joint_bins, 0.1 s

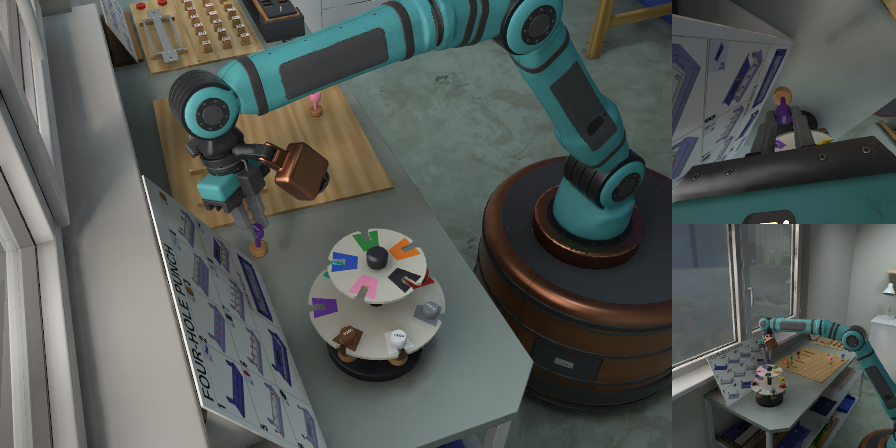R joints -7 30 64 13 94 -122, 908 162 160, -18 21 -96, -77 -64 0, 22. Camera 1050 970 956, -23 -68 -70, -94 35 -2

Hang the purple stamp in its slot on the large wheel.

122 129 127 128 127 131 0
